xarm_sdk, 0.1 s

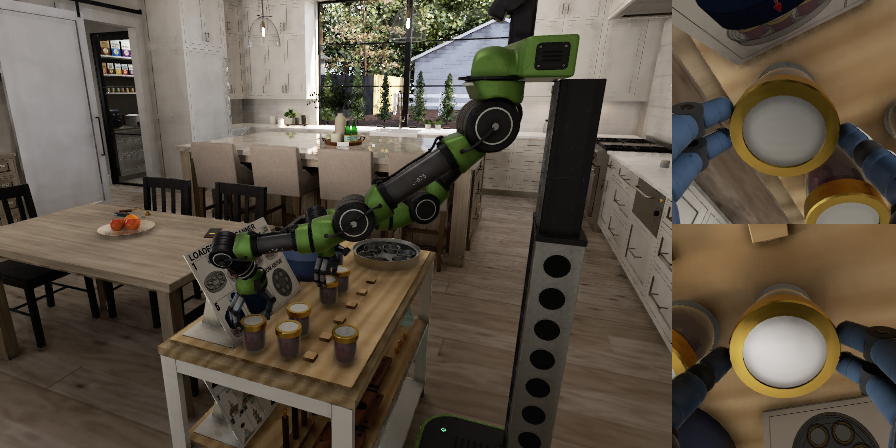R 562 42 901, 0 2 -100, 9 100 2, 68, tips 0 -43 145, 12 42 146, -12 42 146. L 646 378 901, 1 2 -100, -51 -86 -2, 68, tips 0 44 145, 12 -42 146, -12 -42 146. Base. Camera 16 1293 1516, 36 -88 -29, -92 -38 0
right.set_servo_cartesian([561.7, 41.7, 900.9, 179.0, 0.0, 174.7])
right.set_gripper_position(461)
right.move_thumb(0.0, -43.4, 145.0)
right.move_index(11.5, 42.4, 146.3)
right.move_middle(-11.5, 41.8, 146.2)
left.set_servo_cartesian([646.1, 377.7, 900.6, -178.8, 0.0, -30.5])
left.set_gripper_position(460)
left.move_thumb(0.0, 43.7, 144.7)
left.move_index(11.5, -41.7, 146.3)
left.move_middle(-11.5, -41.6, 146.2)
base.move(0.0, 0.0, 0.0)

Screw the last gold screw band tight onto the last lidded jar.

right.set_servo_cartesian([561.3, 42.8, 900.7, 179.1, -0.1, 181.2])
right.set_gripper_position(503)
right.move_thumb(0.0, -47.4, 145.0)
right.move_index(11.5, 46.4, 146.3)
right.move_middle(-11.5, 45.8, 146.2)
left.set_servo_cartesian([645.2, 378.9, 900.6, -178.9, 0.1, -23.0])
left.set_gripper_position(497)
left.move_thumb(0.0, 46.7, 144.7)
left.move_index(11.5, -45.7, 146.3)
left.move_middle(-11.5, -45.6, 146.2)
base.move(0.1, -0.1, 0.0)
